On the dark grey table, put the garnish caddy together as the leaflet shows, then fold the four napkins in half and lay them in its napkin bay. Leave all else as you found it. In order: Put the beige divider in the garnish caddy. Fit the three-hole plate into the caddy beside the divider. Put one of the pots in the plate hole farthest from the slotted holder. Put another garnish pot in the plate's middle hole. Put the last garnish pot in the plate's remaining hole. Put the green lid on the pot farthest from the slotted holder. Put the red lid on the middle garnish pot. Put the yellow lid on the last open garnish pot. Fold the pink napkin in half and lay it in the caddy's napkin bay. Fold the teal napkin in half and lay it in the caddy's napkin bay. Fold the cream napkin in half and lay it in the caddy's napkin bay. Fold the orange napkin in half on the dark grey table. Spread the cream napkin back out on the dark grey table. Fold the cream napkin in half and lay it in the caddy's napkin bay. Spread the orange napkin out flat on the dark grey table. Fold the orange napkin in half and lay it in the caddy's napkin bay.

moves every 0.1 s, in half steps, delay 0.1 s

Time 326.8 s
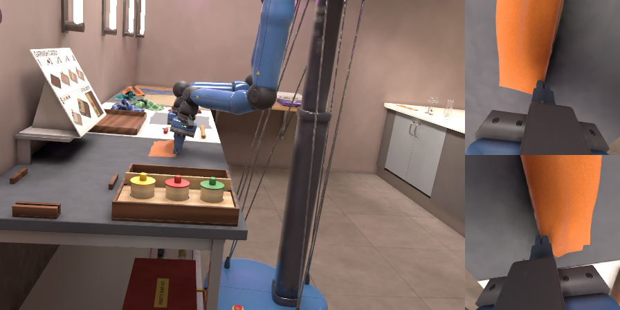C515 R451605674499600500401499489002e529533687 L456604631480598498597520511002e529534583

hold
hold
hold
R500502500
R500506500
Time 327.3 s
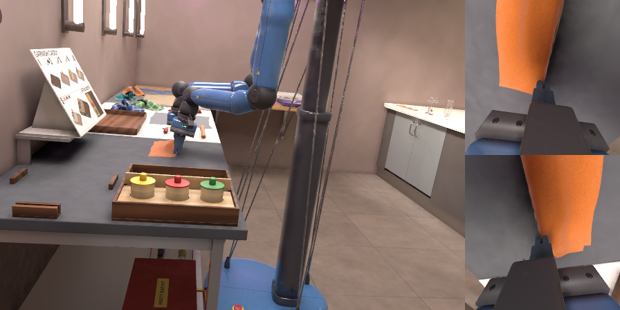C515 R451605674499600500401499489002e529533687 L456604631480598498597520511002e529534583

R500506500
R500508500
L500500500
R500506500
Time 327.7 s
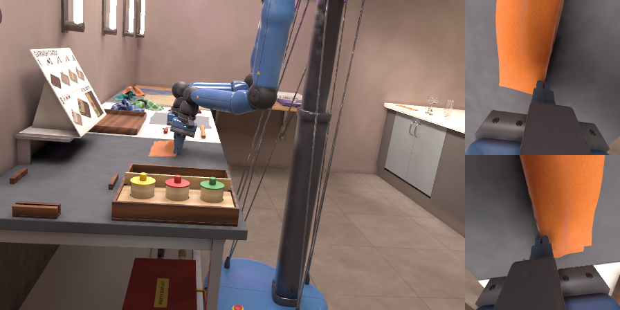C515 R451605674499600501401499489002e529533687 L456604631480598498597521511002e529533583

hold
hold
hold
R500504500499500498532
hold
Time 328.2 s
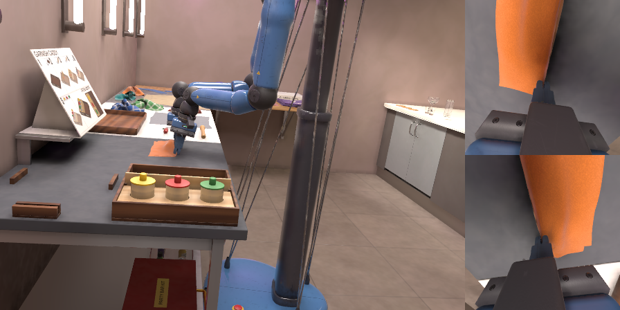C515 R451605674499600501401500489002e528533687 L456604631480598498597520511002e529534583

hold
hold
hold
R500504500
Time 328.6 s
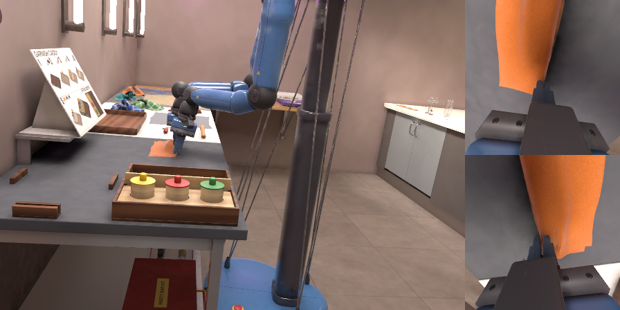C515 R451606674500600500401500489023e528533687 L456604631480598498597520511002e529534583

hold
hold
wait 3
R500506500500500500500
hold
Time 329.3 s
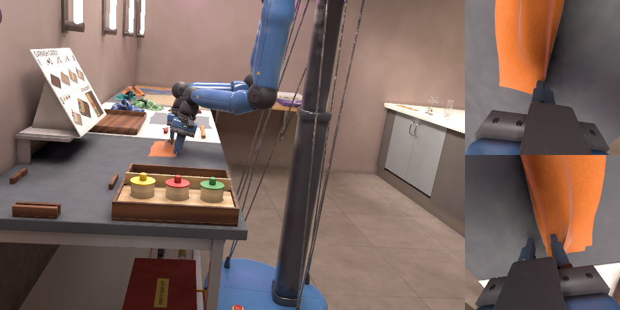C515 R451606674499600500401500489033e529533687 L456604631480598498597521511002e529534583

hold
R497504499499500503493
R493504500498500508500
R493504500498500508500
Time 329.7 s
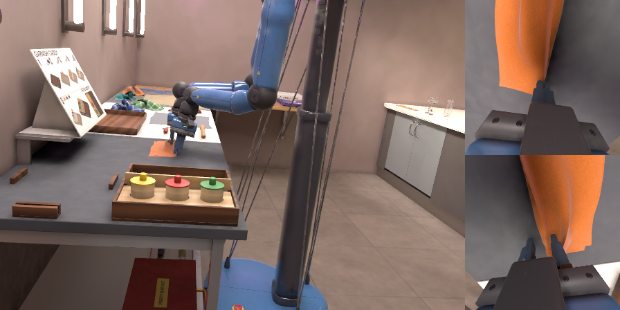C515 R450606673496600500401496489034e530533687 L456604631480598498597520511002e529534583

hold
hold
hold
hold
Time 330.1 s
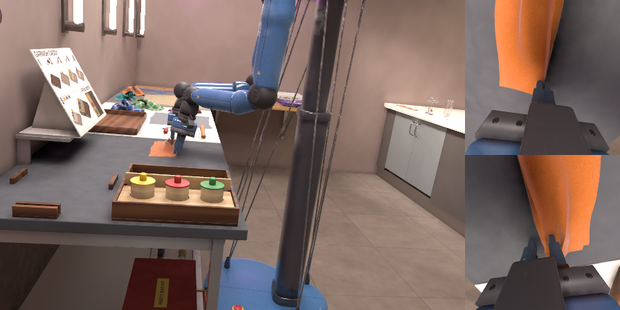C515 R450606673495600500401495489027e530533688 L456604631480598498597521511002e529534583

hold
R497504499501500502493
R493504500
R490502499
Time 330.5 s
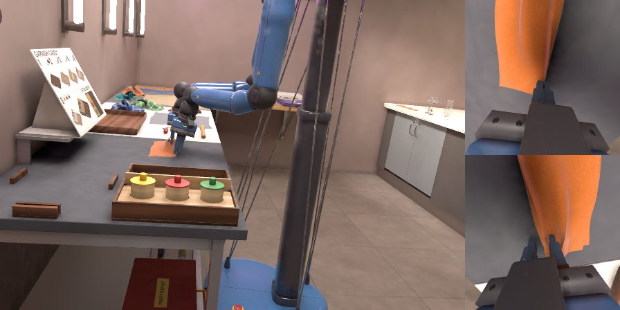C515 R450606673495600500401495489028e530533687 L456604631480598498597521511002e529534583

hold
hold
hold
hold
